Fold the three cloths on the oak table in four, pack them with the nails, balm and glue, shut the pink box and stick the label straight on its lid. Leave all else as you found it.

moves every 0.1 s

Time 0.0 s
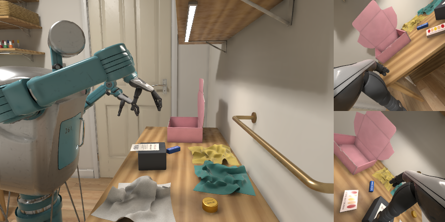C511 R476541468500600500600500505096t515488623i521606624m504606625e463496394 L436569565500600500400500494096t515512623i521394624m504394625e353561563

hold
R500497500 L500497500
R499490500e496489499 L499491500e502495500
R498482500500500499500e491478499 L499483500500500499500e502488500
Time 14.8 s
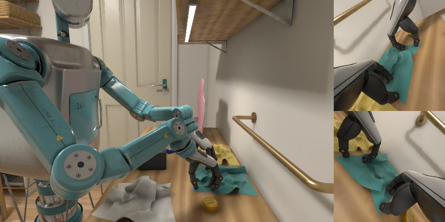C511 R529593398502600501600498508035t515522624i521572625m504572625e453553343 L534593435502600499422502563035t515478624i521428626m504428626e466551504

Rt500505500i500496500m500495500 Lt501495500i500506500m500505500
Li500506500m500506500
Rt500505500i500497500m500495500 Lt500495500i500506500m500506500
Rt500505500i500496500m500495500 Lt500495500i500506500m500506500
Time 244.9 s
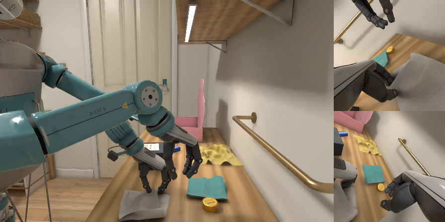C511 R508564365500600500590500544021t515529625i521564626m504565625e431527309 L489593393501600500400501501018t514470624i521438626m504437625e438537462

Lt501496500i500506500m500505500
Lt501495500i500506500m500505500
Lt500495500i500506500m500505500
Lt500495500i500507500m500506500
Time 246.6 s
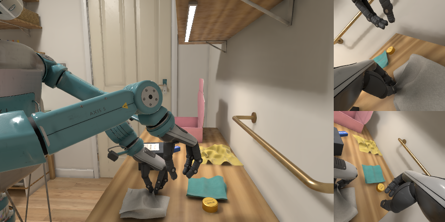C511 R508564365500600500590500544021t515529625i521564626m504565625e431527309 L490593393502600500400502501000t514464625i521450625m504449625e438537462

L501498500
L502494499500501500500
L502491499500501500500
L502491499500502500500
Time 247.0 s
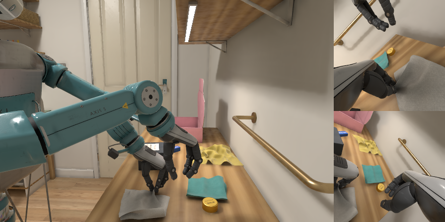C511 R508564365500600500590500544021t515529625i521564626m504565625e431527309 L490591392502600500400502502000t514463625i521450625m504449625e438536462

L503493499
L502494499500501500500
L501496499
Le503496501
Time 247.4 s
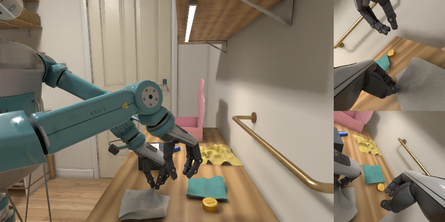C511 R508564365500600500590500544021t515529625i521564626m504565625e431527309 L491589392502600500400502504000t514463625i521450625m504449625e439535462

hold
hold
hold
hold
L502499499500501500500
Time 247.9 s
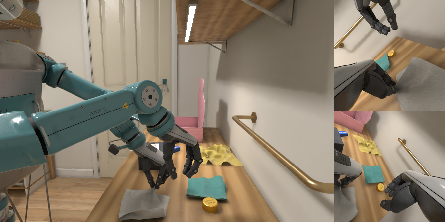C511 R508564365500600500590500544021t515529625i521564626m504565625e431527309 L491589392502600500400502504000t514463625i521450625m504449625e440534462

L504499498500503500500
L506499496500504500500
L507499495500505500500
L507499494500505500500
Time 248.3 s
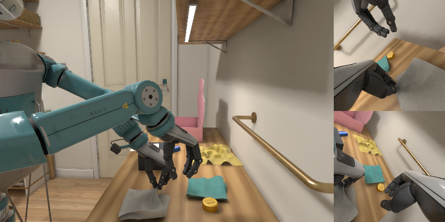C511 R508564365500600500590500544021t515529625i521564626m504565625e431527309 L493588391502600500400502509000t514463625i521450625m504449625e440533461

L508499494500506500500
L508500494500506500500
L508501494500506500500
L507503494500506499500
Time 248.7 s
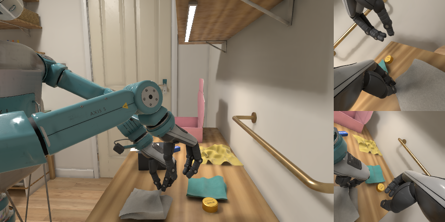C511 R508564365500600500590500544021t515529625i521564626m504565625e431527309 L496588388501600500402501518000t514463625i521450625m504449625e441532459

L506504495499505499500
L505505495499505500500
L504505496500504500500
L503504497500503500500
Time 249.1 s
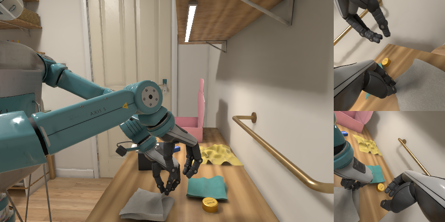C511 R508564365500600500590500544021t515529625i521564626m504565625e431527309 L499590386502600499403502525000t514463625i521450625m504449625e441532458

L502503498500502500500
hold
hold
hold
L502500499500501500500
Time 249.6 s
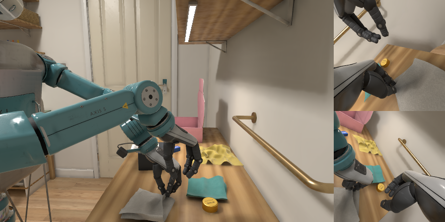C511 R508564365500600500590500544021t515529625i521564626m504565625e431527309 L499591385502600499404502527000t514463625i521450625m504449625e441532457

L505500499500502500500
L506500498500502500500
L506501498500502500500
hold
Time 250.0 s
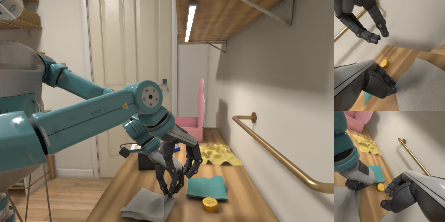C511 R508564365500600500590500544021t515529625i521564626m504565625e431527309 L501591385502600499404502529000t514463625i521450625m504449625e441532456

L501500500500501500500
hold
L500500500
hold
Lt502489497i500505498m500502499
Lt502497499i500497500m500495500
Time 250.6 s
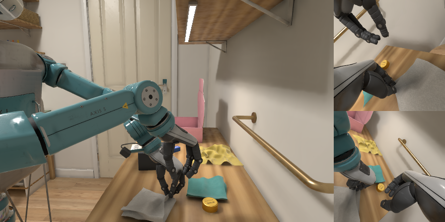C511 R508564365500600500590500544021t515529625i521564626m504565625e431527309 L502591385502600499405502530000t514463625i521451625m504449625e441532456

Lt501505500i500488501m500488500
Lt501508500i500485501m501487500
Lt501509500i500484500
Lt500505500i500492499m500496500
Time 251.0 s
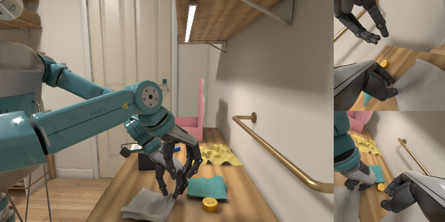C511 R508564365500600500590500544021t515529625i521564626m504565625e431527309 L502591385502600499405502530019t515470625i521437626m504436625e441532456

Li500498499
hold
hold
hold
L501494500
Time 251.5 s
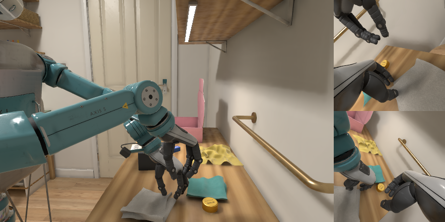C511 R508564365500600500590500544021t515529625i521564626m504565625e431527309 L502591385502600499405502530022t515472625i521435625m504435625e441532456

L501487500
L501479502500499500500
L500474505
L499471508500498501500e506485511
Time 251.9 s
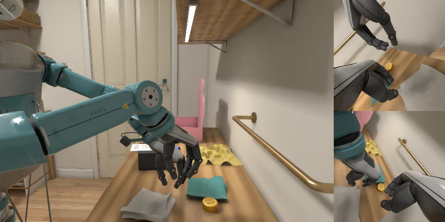C511 R508564365500600500590500544021t515529625i521564626m504565625e431527309 L502582386502600499404502529022t515472625i521435625m504435625e443529458

L498473511500498501500e505485513
L498475514500498501500e503487516
L497477518500498501500
L496479521501498501500
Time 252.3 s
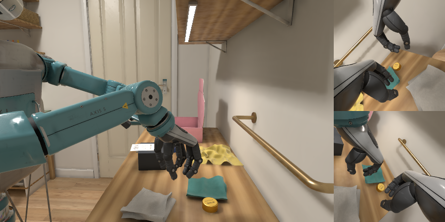C511 R508564365500600500590500544021t515529625i521564626m504565625e431527309 L500571392501600499403501526022t515472625i521435625m504435625e444523465

L495481522501498500500
L494485520
L495488518500499501500
L497491514
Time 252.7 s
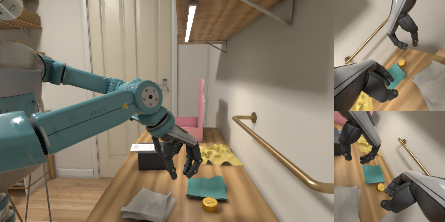C511 R508564365500600500590500544021t515529625i521564626m504565625e431527309 L498565401500600500403500524022t515472625i521435625m504435625e443521473

L498494510500499501500
L498498506
L499499502
L500500500
hold
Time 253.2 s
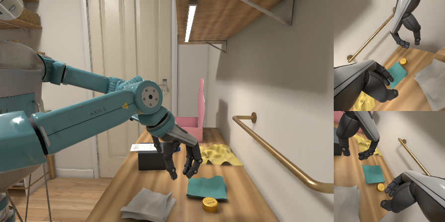C511 R508564365500600500590500544021t515529625i521564626m504565625e431527309 L498564403500600500403500524022t515472625i521435625m504435625e443520476

hold
R493500503t500495500i500505500m500505500 L496500503500503500500t500505500i500495500m500495500
R485500507t500491500i500509500m500509500 L491500506500506500500t500508500i500492500m500492500
R477501511500500499500 L486500511500510499500
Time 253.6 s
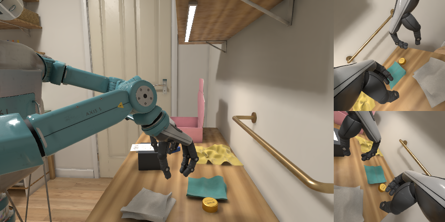C511 R505564366500600500590500544030t515525625i521569626m504569625e430528308 L496564404500600500404500528031t515476625i521430625m504430625e442520478

R471501515e492507490 L482500513500513499500
R467500517 L480500515500514500500
R467500516 L480500515499514500500
R470500514501500500500 L482500513499513500500e488495525
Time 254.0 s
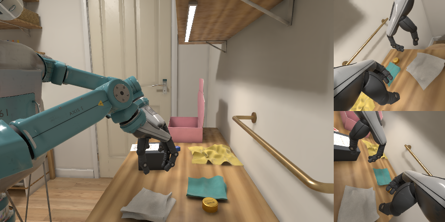C511 R491564373502600500590498544038t515520625i521573626m504574625e427531305 L487564411501600499412502548038t515480625i521427625m504427625e437520489

R475500512 L485500511500512500500
R481501510 L489500508500509500500
R486500507 L492501506500506500500
R493500504 L496501504
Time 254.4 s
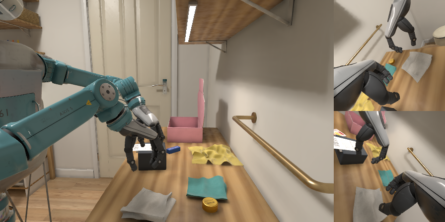C511 R483564377502600501590498544038t515520625i521573626m504574625e425534304 L483564414502600499418502558038t515480625i521427625m504427625e433518496

hold
L500500500
R500500500
hold
B501502500
B504509500
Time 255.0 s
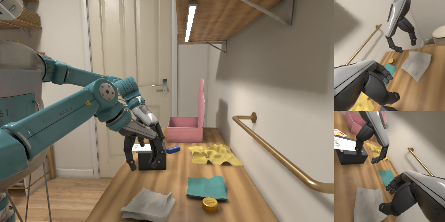C511 R483564377501600501590498544038t515520625i521573626m504574625e425534304 L483564414502600499418502558038t515480625i521427625m504427625e433518496

B509519500
B515529500
B519538501
B523545501
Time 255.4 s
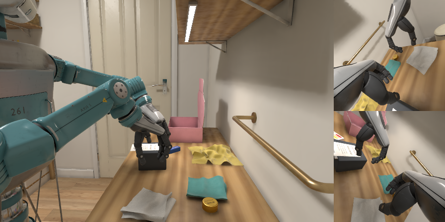C511 R490564388501600501590498544038t515520625i521573626m504574625e432534316 L489564426502600499418502558038t515480625i521427625m504427625e440518508

B526550501
B528555500
B529558500
B529558501
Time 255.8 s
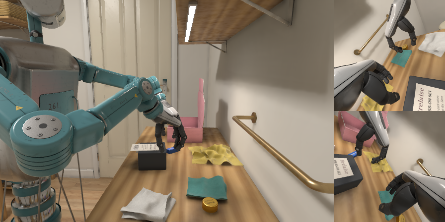C511 R502564408501600501590498545038t515520625i521573626m504574625e446534339 L501564446502600499418502558038t515480625i521427625m504427625e453518531

B529557501
B528555501
B526551500
B523545500
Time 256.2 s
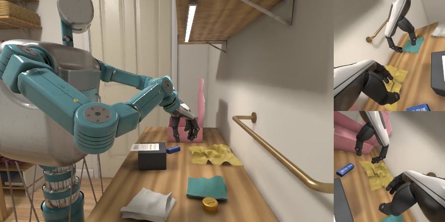C511 R516564433501600501589498545038t515520625i521573626m504574625e460534363 L516564470502600499418502557038t515480625i521427625m504427625e467518555

B519538501
B515530501
B510520500
B505510500
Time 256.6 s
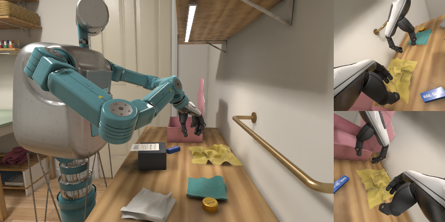C511 R525564450501600501589499545038t515520625i521573626m504574625e468534376 L525564487501600499418502557038t515480625i521427625m504427625e475518568

L499499498
hold
hold
hold
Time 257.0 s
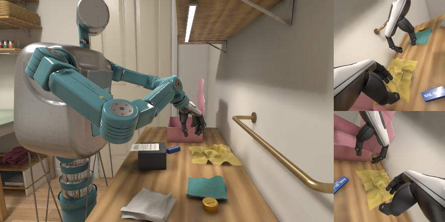C511 R525564450501600501589498545038t515520625i521573626m504574625e468534376 L525564487502600499418502557038t515480625i521427625m504427625e475518569

hold
R502504500 L502504500
R504509500 L504509500500501500500
R507515500500499500500 L507515501
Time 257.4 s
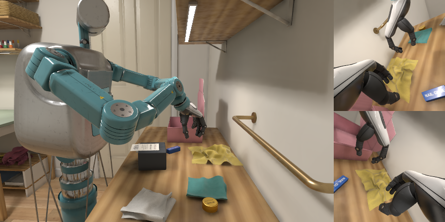C511 R527567450501600501589498545038t515520625i521573626m504574625e468535377 L526567487502600499419502558038t515480625i521427625m504427625e475519568

R508518500 L508518501500502500500
R508520499500499500500 L508520501500502500500
R508521500 L507521501500502500500
R507521500500499500500 L507522501500502500500
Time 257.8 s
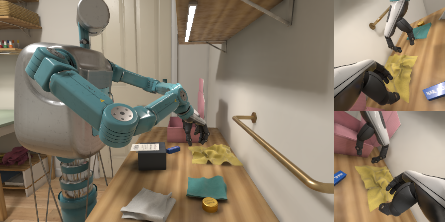C511 R530574450501600501589499546038t515520625i521573626m504574625e467537378 L529574487501600499420501560038t515480625i521427625m504427625e475522567

R506521500 L506521501500502500500
R504521500500499499500 L505521501500502500500
R503522500 L504522501
R503522500 L503522500
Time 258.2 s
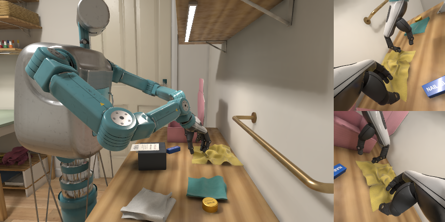C511 R532584450502600501588498547038t515520625i521573626m504574625e465540380 L532585488501600499422501562038t515480625i521427625m504427625e474526565

R502522501 L502522500
R501520501 L501519500
R500517500 L501517501
R500513500 L500513500
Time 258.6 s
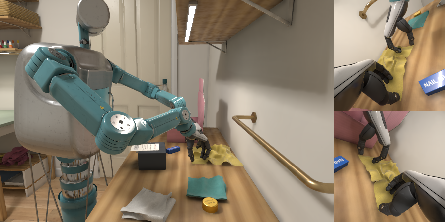C511 R532592450502600500588498547038t515520625i521573626m504574625e464543382 L532592488501600499421501562038t515480625i521427625m504427625e473530563

R500509500 L500510500500501500500
R500505500
L500502500500500500500
hold
hold
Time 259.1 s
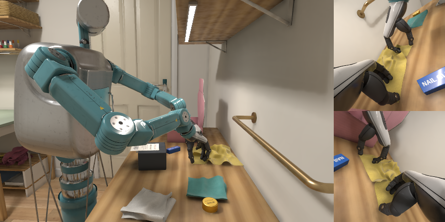C511 R532593450502600501588498548039t515520625i521573626m504574625e464544382 L532593487501600499422502562038t515480625i521427625m504427625e473531563

L500502501t501499500
Rt501507500i500494500m500495500 Lt501493500i500505500m500505500e501497501
hold
Ri500494500m500495500 Li500505500m500505500
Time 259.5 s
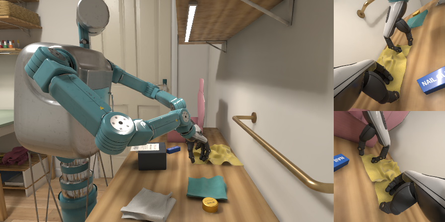C511 R532593450502600500588498548031t515523625i521569626m504570625e464544382 L532593488501600499422501562031t515477625i521430625m504430625e474530563

Rt500506500i500494500m500495500 Lt500494500i500505500m500505500
Rt500506500i500494500m500495500 Li500505500m500505500
Rt500506500i500494500m500495500 Lt500494500i500505500m500505500
Rt500506500i500494500m500495500 Lt500494500i500505500m500505500
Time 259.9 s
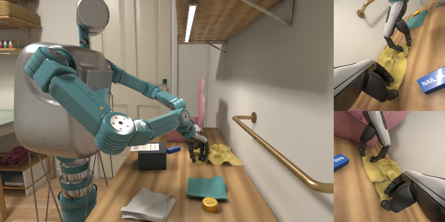C511 R532593450502600501588498548018t515530625i521561626m504563625e464544382 L532593488501600499422501562020t515472625i521437625m504437625e474530563

Rt500506500i500494500m500495500 Lt500493499i500505500m500505500
Rt500506500i500494500m500495500 Lt500493499i500505500m500506500
Rt500507500i500493500m500495500 Lt500493500i500505500m500506500
Rt500507499i500493499m500495500 Lt500495500i500505500m500506500
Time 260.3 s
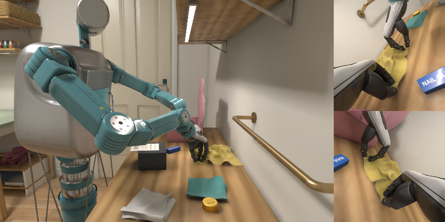C511 R532593450502600501588498548006t515535625i521555626m504558626e464544382 L532593488501600499422502562008t515466625i521442626m504443626e474530563

Rt500507499i500492498m500494500 Lt500494500i500505500m500506500
Rt501507500m500494500 Lt500493500i500506500m500506500
Rm500494500 Lt500493499i500506499m500506499
Rt501507499m500494499 Lt500491499i500507498m500505499
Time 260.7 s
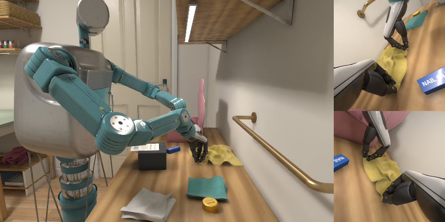C511 R532593450502600501588498548000t515540626i522550626m504550626e463544382 L532593488501600499422502562000t515463626i521448626m504449626e474530563

Rt501505498i499497499m500498499 Lt501493498i500504499m500503499
Rt501510496i499494498m500498498 Lt501489497i499506498m501504498
Rt501513496i499492497m501498498 Lt501485495i499510497m501506497
hold
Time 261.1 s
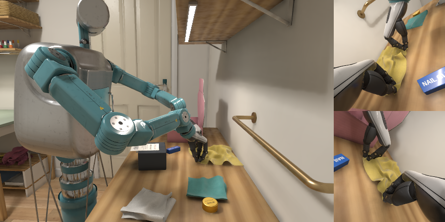C511 R532594450502600501588498548000t514543625i522550626m504548624e463544382 L532593488501600499422502562000t515463626i522450626m504450626e474530563

hold
Lt501484495
Rt502510496
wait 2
R500499498 L499500500
